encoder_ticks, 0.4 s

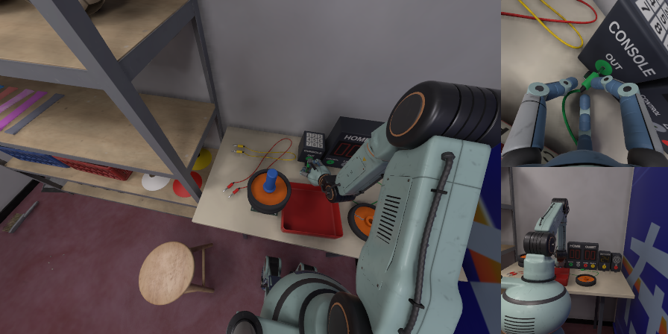R joints 5 43 130 157 51 -93, 498 28 811, 72 23 -65, 34 -94 4, 25, tips 0 -20 146, 17 10 146, -18 11 146. Torso joints 272. Base. Camera 39 223 1506, 51 10 -86, 20 -98 0
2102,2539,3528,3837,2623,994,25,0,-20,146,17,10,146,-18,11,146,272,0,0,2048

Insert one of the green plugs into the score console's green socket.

2104,2541,3528,3832,2619,996,5,0,-12,147,18,11,147,-12,7,147,272,0,0,2048
